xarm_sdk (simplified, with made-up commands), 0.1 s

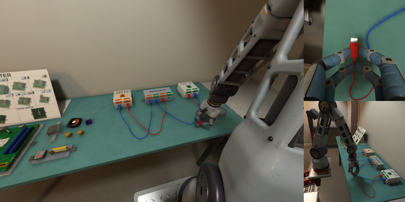R 622 -203 49, 11 -7 -99, 95 30 8, 10, tips 18 -12 146, 18 14 146, -18 5 142, -18 -4 142. Base. Head -13 40. Camera 319 171 514, 75 -18 -64, -23 -97 0
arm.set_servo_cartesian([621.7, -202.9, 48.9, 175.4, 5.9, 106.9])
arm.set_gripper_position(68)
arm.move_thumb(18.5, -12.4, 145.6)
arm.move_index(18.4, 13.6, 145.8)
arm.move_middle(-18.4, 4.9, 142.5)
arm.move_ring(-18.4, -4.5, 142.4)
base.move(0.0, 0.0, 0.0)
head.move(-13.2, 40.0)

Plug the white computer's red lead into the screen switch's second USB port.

arm.set_servo_cartesian([629.0, -198.4, 52.9, 174.7, 5.7, 105.4])
arm.set_gripper_position(0)
arm.move_thumb(18.5, 21.6, 123.6)
arm.move_index(18.4, -33.4, 109.8)
arm.move_middle(-18.4, -32.0, 113.4)
arm.move_ring(-18.4, 32.5, 113.4)
base.move(0.0, 0.1, 0.0)
head.move(-13.1, 39.9)
